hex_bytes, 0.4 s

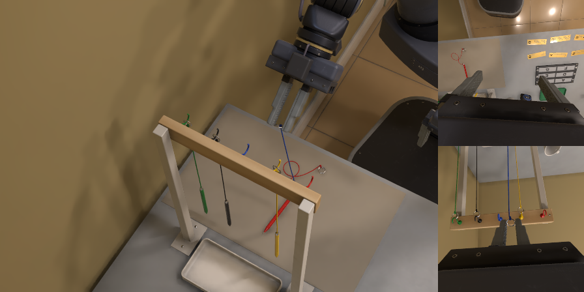R 42 933 577, -42 61 -68, 85 0 -53, 17. L 356 1096 588, 0 100 0, 75 0 -66, 110. Camera 1422, -6 87 50, 100 6 0

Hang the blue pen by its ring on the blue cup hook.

7216968C98037647F0E248007FB7FF800800800000
